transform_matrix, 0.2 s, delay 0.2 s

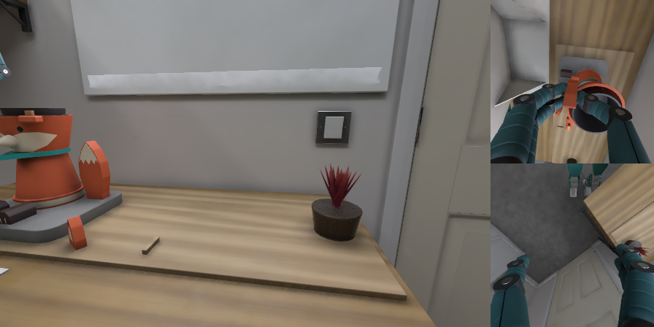R 418 -135 407, 0 0 -100, 0 100 0, 126, tips 0 -75 146, 12 74 147, -12 74 147. L 125 726 266, -7 -4 -100, 76 64 -8, 9, tips 0 12 143, 12 -14 145, -12 -14 145. Base. Head 46 13. Camera 173 67 226, 68 70 -22, 72 -70 0
right matrix: -1.000 0.002 0.002 0.418 0.002 1.000 0.000 -0.135 -0.002 0.000 -1.000 0.407; gripper: 0.126; thumb: 0.000 -0.075 0.146; index: 0.012 0.074 0.147; middle: -0.012 0.074 0.147
left matrix: -0.642 0.764 -0.066 0.125 0.767 0.641 -0.039 0.726 0.013 -0.076 -0.997 0.266; gripper: 0.009; thumb: 0.000 0.012 0.143; index: 0.012 -0.014 0.145; middle: -0.012 -0.014 0.145
base: 0.000 0.000 0.000
head: 0.800 0.226

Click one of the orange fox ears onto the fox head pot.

left matrix: -0.643 0.763 -0.067 0.127 0.766 0.641 -0.039 0.728 0.013 -0.076 -0.997 0.254; gripper: 0.000; thumb: 0.000 -0.014 0.128; index: 0.012 0.010 0.134; middle: -0.012 0.008 0.135
head: 0.798 0.226
